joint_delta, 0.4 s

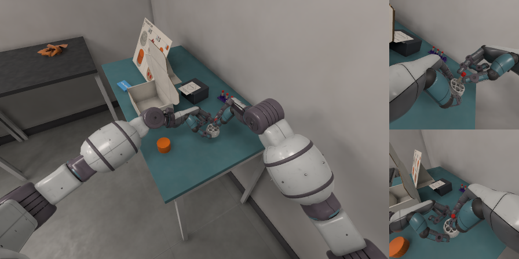R joints 35 24 -30 115 25 -72 64, 669 -14 138, 9 57 -82, 98 -18 -1, 3, tips 22 40 153, 24 73 155, 9 55 79. L joints 39 37 -42 97 87 -39 25, 660 10 90, -22 -84 -50, -97 25 1, 32, tips 21 -22 153, 22 -92 154, 9 -56 78. Torso joints 549. Base. Head 7 48. Camera 132 10 676, 66 9 -75, 13 -99 0

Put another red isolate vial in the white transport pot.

R527493508474486487522517t500489500i498513500m500499511 L500500500499500500500485t503465491i506535490m500500500 B500500500 E500500
